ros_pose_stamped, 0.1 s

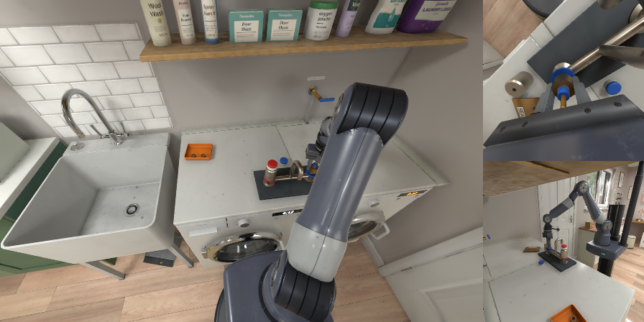R 474 -267 96, 0 0 -100, 37 93 0, 37. Camera 19 139 722, 66 -11 -75, -17 -99 0
pose: {position: {x: 0.4744, y: -0.2668, z: 0.0962}, orientation: {x: -0.187, y: -0.982, z: 0.000, w: 0.001}}
gripper: {position: 0.0368}

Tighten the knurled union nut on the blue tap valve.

pose: {position: {x: 0.4742, y: -0.2669, z: 0.0959}, orientation: {x: -0.186, y: -0.983, z: 0.000, w: 0.002}}
gripper: {position: 0.0267}
